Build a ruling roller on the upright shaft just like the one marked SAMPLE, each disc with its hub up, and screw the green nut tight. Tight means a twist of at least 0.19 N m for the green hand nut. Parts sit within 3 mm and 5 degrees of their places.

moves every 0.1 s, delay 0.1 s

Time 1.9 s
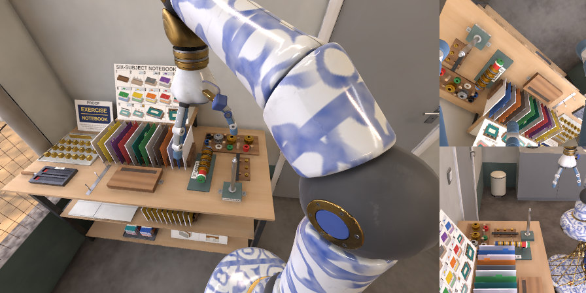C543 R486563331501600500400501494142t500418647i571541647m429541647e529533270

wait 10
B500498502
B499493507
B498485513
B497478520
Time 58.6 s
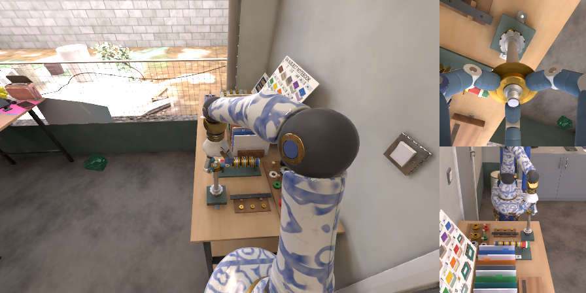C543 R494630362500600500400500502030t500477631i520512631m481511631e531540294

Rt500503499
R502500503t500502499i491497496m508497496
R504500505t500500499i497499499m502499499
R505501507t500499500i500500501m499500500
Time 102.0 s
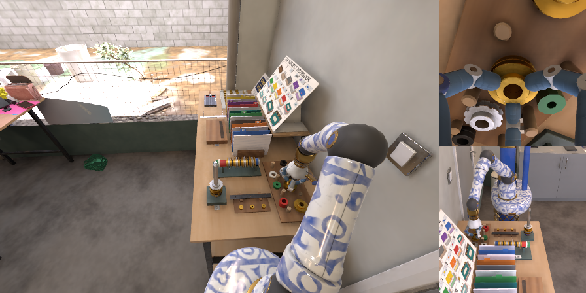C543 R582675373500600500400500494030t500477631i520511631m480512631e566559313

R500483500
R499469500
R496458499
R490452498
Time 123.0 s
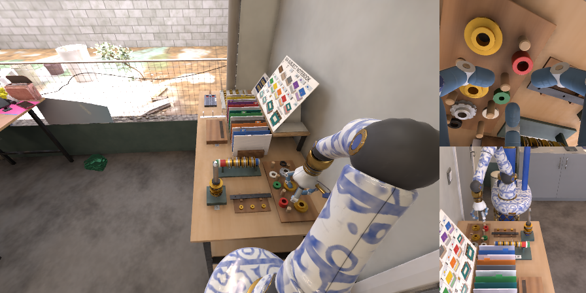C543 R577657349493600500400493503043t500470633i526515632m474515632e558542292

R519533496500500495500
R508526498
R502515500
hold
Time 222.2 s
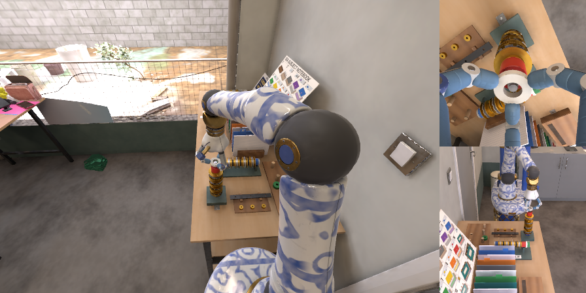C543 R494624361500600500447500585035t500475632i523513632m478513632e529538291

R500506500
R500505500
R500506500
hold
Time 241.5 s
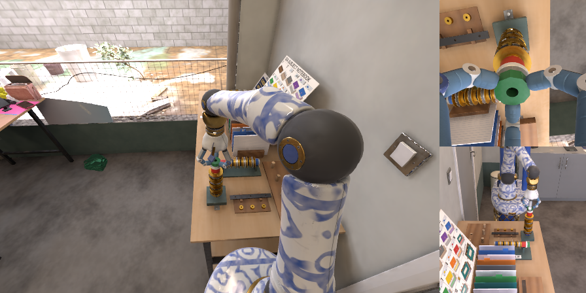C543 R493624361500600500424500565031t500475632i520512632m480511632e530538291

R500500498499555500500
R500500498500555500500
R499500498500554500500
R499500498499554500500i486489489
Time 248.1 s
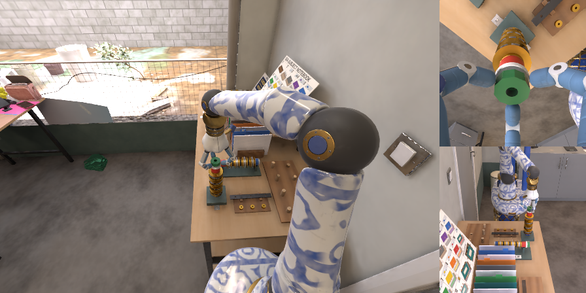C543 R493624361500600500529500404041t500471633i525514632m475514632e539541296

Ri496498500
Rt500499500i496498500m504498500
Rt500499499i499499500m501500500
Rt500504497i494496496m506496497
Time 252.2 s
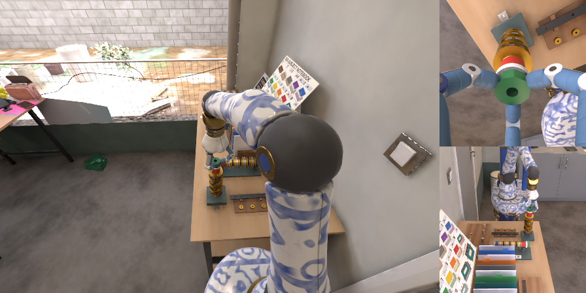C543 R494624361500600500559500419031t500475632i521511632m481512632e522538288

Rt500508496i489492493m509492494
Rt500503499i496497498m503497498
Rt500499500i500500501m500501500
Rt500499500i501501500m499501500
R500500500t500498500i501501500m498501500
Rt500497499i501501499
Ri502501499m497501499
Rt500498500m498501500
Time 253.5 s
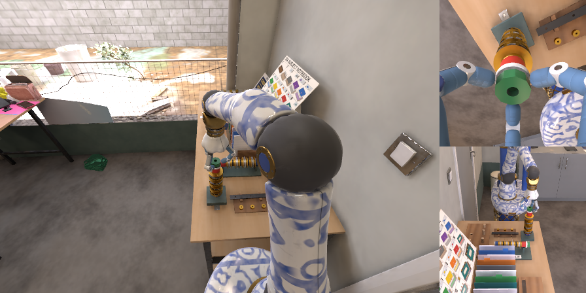C543 R493624361500600500564500423041t500471632i525514632m476514632e522538288

R500499500501448500500
R501500500501446500500
R500500500500445500500
R500500500500445500500
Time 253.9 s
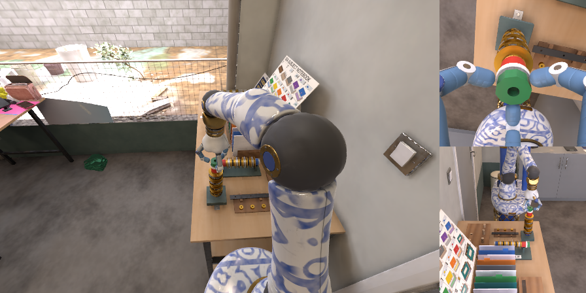C543 R494624361500600500599500486041t500471632i525514633m476514632e523538288

R500500500501445500500
R501500499501445500500
R500499500500445500500
R500499500500445500500
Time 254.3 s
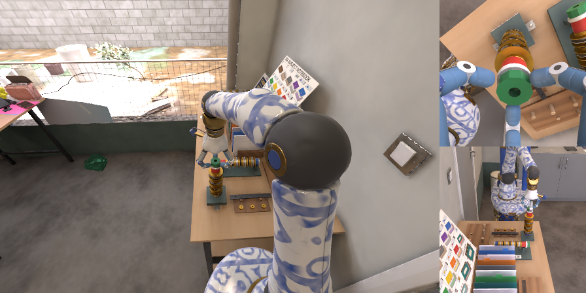C543 R494624361500600501579499561041t500471632i525514633m476514632e525538289

R500500500500445500500
R500500500500445500500e508501504
R500500501500445500500
R501500500500446501500
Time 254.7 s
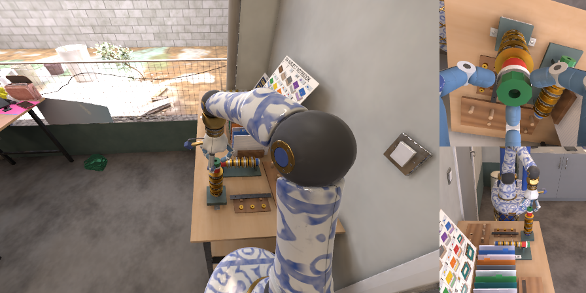C543 R493624361500600500512500599041t500471632i525514633m476514632e527538290

R500500499500446500500
R500499500500445500500
R500500501500445500500
R500500500500445500500
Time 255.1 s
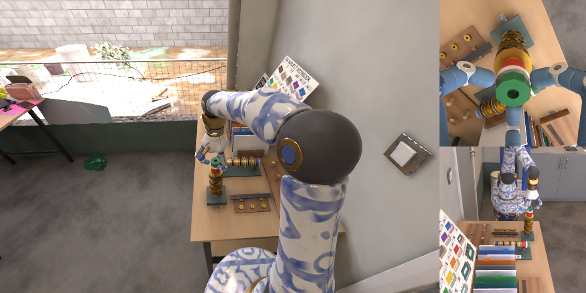C543 R494624361500600500438500578041t500471632i525514633m476514632e529538291

R500500499501445500500
R500499500501445501500
R501499500500445500500
R500500500500445500500
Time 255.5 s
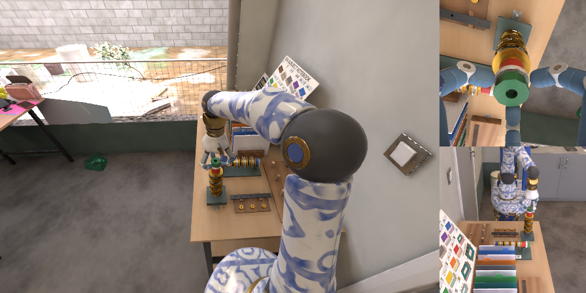C543 R494624361500600500401500511041t500471632i525514633m476514632e531538292

R500500500500446500500
R500500500500446500500
R500500500501445500500
R500500500501445500500
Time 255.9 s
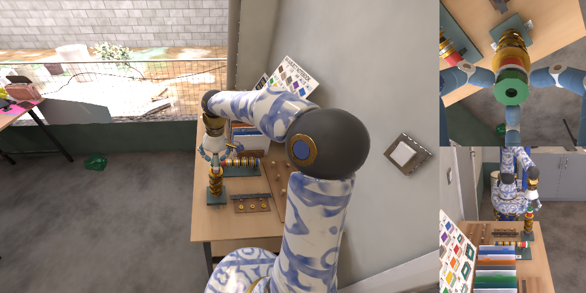C543 R493624361500600500422500437041t500471632i525514633m476514632e533539293

R500500499500445500500
R500500500500445500500
R500500500500445501500
R501499500501449501500
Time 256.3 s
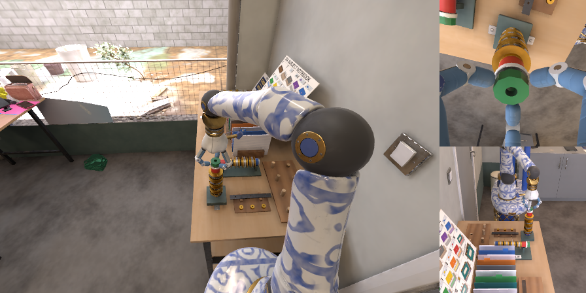C543 R493624361500600500491500400041t500471632i525514633m476514632e536540295

R501499500501468500500
R500500500500487500500
hold
hold
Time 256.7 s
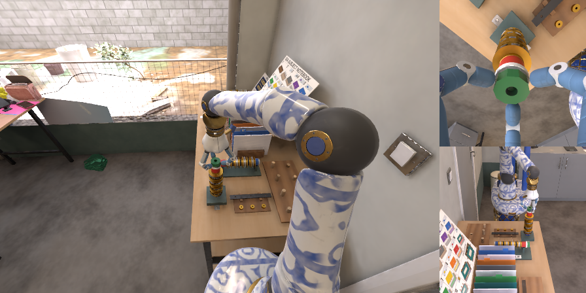C543 R493624361500600500530500405041t500471632i525514633m476514632e538540296

Rt500504500i497499500m502498500
Rt500506500i495498500m504497500
hold
Rt500499500i496497500m504498500
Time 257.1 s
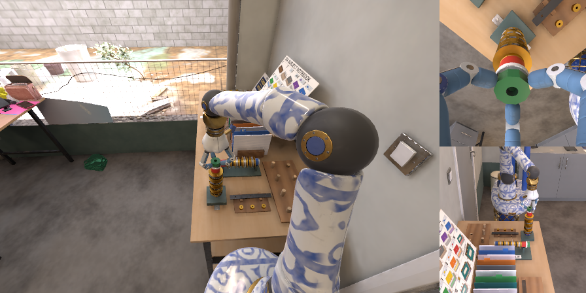C543 R493624361500600500529500404035t500474633i522513633m478513632e538540296

Rt500501498i497498498m503499498
Rt500507496i491494494m508495495
Rt500512494i486492490m513492491
Rt500512494i485491490m514492491
R500499500500504500500t500510495i488493492m511493493
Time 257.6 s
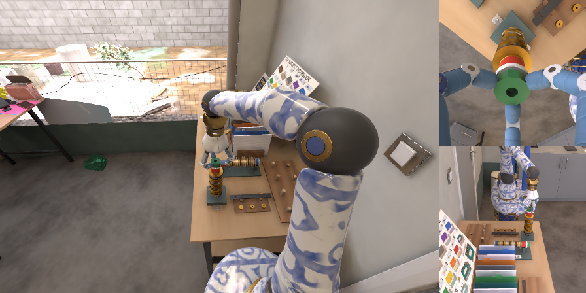C543 R493624361500600500529500404031t500475632i520512632m480511631e538540296

R500499499500522500500t500507497i491494495m509494495
R500499499500542499500
R500499500500553499500t500508496i490494494m509494494
R500499500499555500500t500510495i488494492m511493493
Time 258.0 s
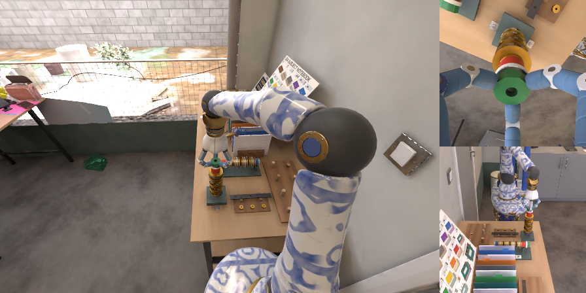C543 R493624361500600500490500401031t500474632i521511632m480511632e537540295

R501499500499555500500t500511494i486493491m512492492
R501499499499555500500i486492490m513491491
R501499499500555500500i486492491
R501499499500555500500
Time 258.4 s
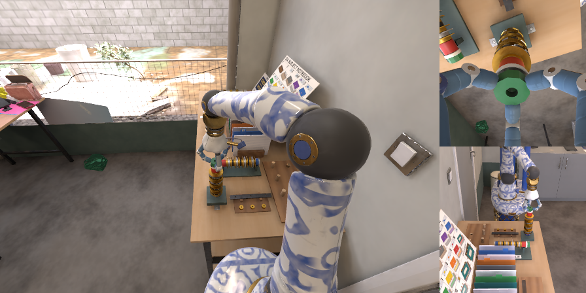C543 R493624361500600500422500437031t500475632i520512632m480511632e534539293

R501499499499555500500
R501499499499555500500
R501499499499555500500
R501499498499555500500
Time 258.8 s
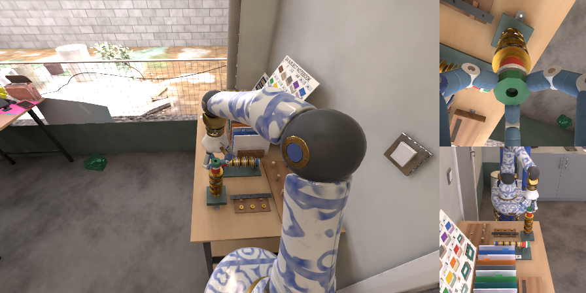C543 R493624361500600500401500512031t500475632i519512632m480511632e531539292

R501499498499555500500
R501499498499555500500
R500499498499555500500i488490491
R500500498500555500500
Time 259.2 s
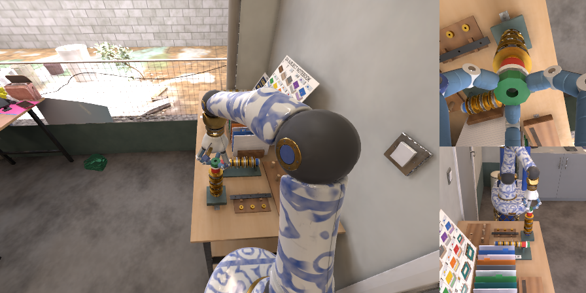C543 R494624361500600500439500579031t500475632i519512632m480512632e529538291

R500500498500555500500
R500499498499555500500
R500499498499555500500
R500499498500555500500
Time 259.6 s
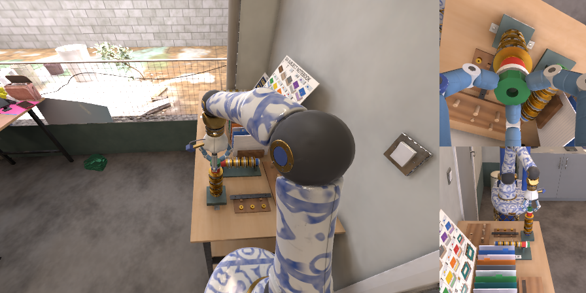C543 R494624361500600500513500599031t500475632i520512632m480512632e527538290

R499499498500554500500
R499499498500554500500
R499500498500555500500
R499499498500555500500i486490490m513489491
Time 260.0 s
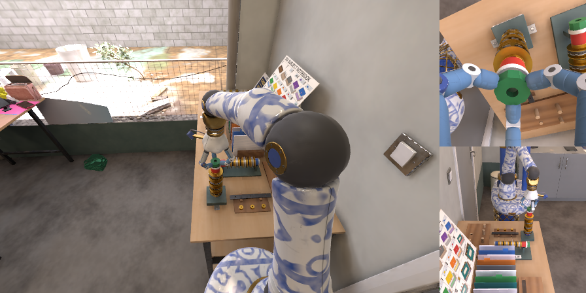C543 R494624361500600500580500560031t500475632i520512632m480512632e525538289

R499499499500555500500
R499500499500555500500
R499500499500555500500
R499499499500555500500
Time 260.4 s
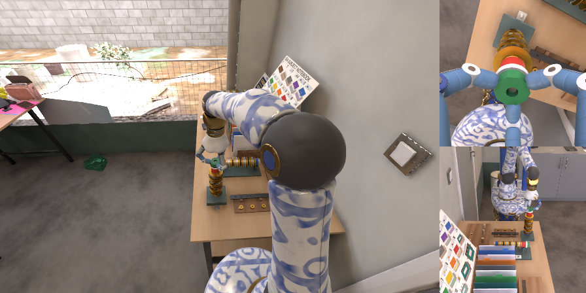C543 R494624361500600500599500485031t500475632i520511632m480512632e523538289

R499499499500555500500
R499500499500551500500
R499499500499533500500
R499499500
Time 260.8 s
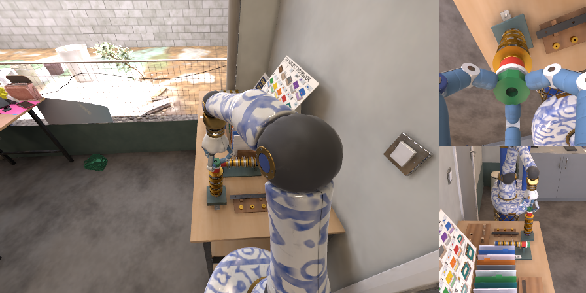C543 R494624361500600500563500422031t500475632i520511632m480511632e522538288

hold
Ri486492490m512489491
Rt500508496i489493493m509492493
Rt500503499i496498498m503497498
Rt500499500i501500500m500501500
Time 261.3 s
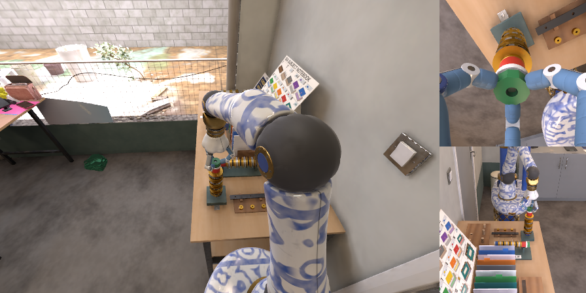C543 R494624361500600500559500420032t500474632i521512632m480512632e522538288

Rt500499500i501500500m499501500
Rt500498500i501500500m498501500
Rt500498500i501501500m498501500
Rt500497500i502501500m497501500
hold
Rt500499500m499500500
Ri501501500m499501500
R500500500500497500500
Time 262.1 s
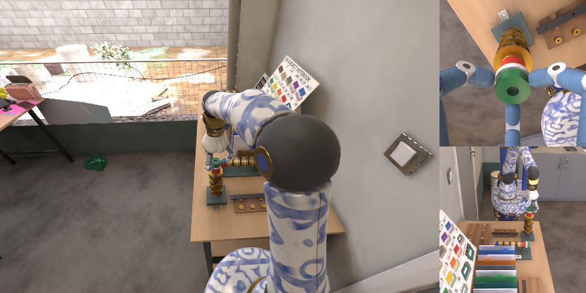C543 R493624361500600500560500420040t500470632i524513633m476514632e522538288

R500500500501478500500i501501500m499501500
R500500500501458500500
R501500500500447500500t500501500
R501500500500445500500e507500503
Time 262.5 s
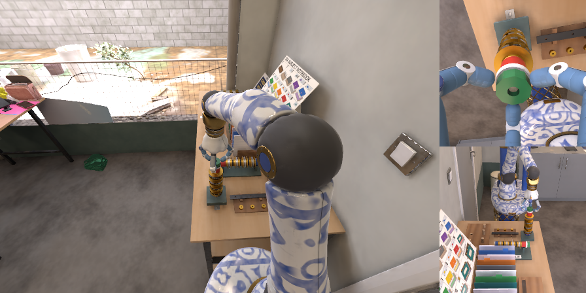C543 R493624361500600500586500449042t500470632i525514633m476515632e522538288

R500500500501445500500
R500499500501446500500
R500499500500446500500
R500500500500445500500
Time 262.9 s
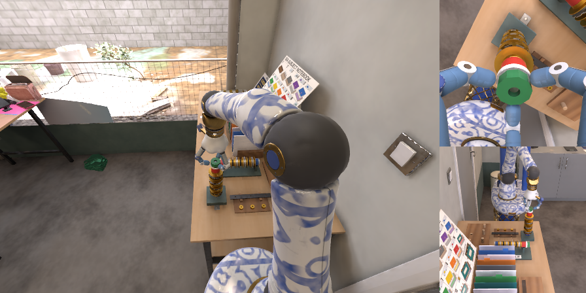C543 R494624361500600501597500525041t500471632i525514633m475515632e525538289

R500500500500445501500
R500500499500445500500
R500500500500445500500
R501500500500445500500
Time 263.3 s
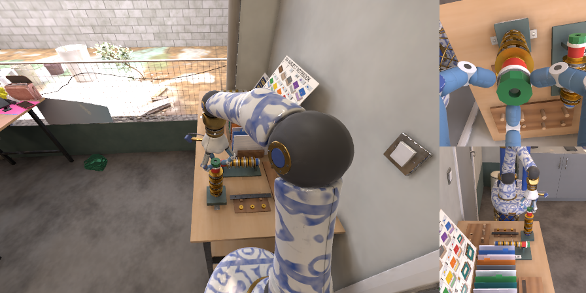C543 R493624361500600500550500587041t500471632i525514633m475515632e526538290

R500499500500445500500
R500500500500445500500
R500500500501445501500
R500500500501446501500
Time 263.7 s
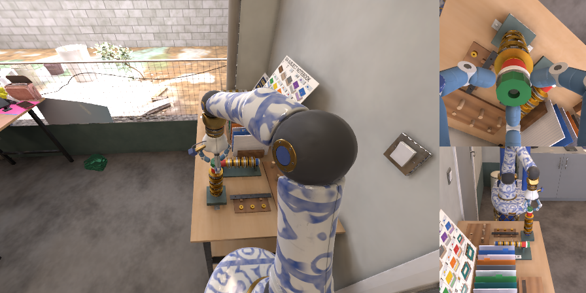C543 R493625361500600500473500596041t500471632i525514633m475515632e528538291

R500499500500446500500
R500500500500445499500
R500500500500445500500
R500499500500445500500
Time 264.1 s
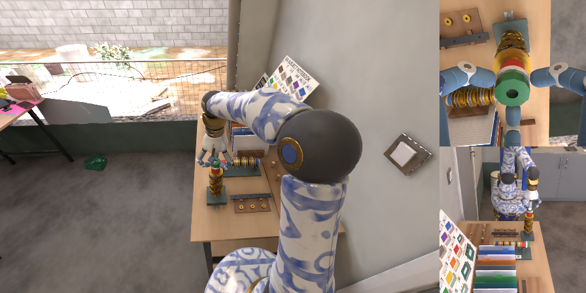C543 R493625361500600500413500548041t500471632i525514633m475515632e530538291

R500499500501445500500
R500500500501445500500
R500500500500445500500e509502504
R500500500500445500500
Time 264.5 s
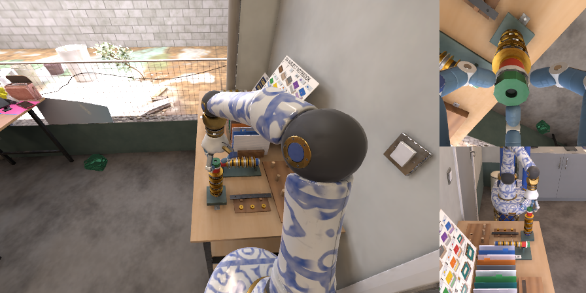C543 R493624361500600500404500472041t500471632i525514633m475515632e531539292

R501500500500445500500
R500500499500446500500
R500500500500446500500
R500500500500445501500
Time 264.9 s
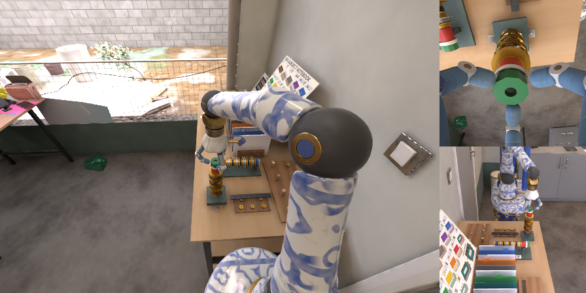C543 R493624361500600500452500412041t500471632i525514633m475515632e535539294

R501500500501445501500
R501500500501449500500
R500499500500467500500
R500499500500487500500
